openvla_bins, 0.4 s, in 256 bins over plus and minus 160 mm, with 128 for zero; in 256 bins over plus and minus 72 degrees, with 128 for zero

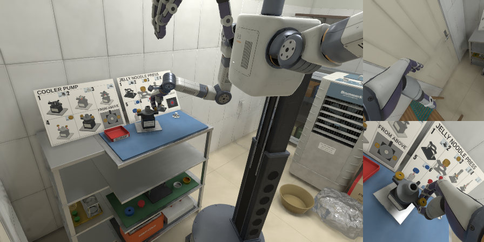R -150 -75 1275, -5 88 48, -60 -41 69, 18, tips 16 31 124, 23 64 124, 6 64 124, -10 40 59, -21 40 53. L 23 -148 347, -6 88 47, 97 -5 22, 96, tips 15 12 123, 21 -106 124, 4 -106 125, -13 -107 122, -28 -104 102. Camera 676, 6 -88 -47

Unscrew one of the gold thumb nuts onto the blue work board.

129 127 128 130 95 111 10 128 118 132 129 132 129 128 131 129 128 128 128 128 128 128 128 128 128 128 128 128 255 128 128 128 128 128 128 128 128 128 128 128 128 128 128 128
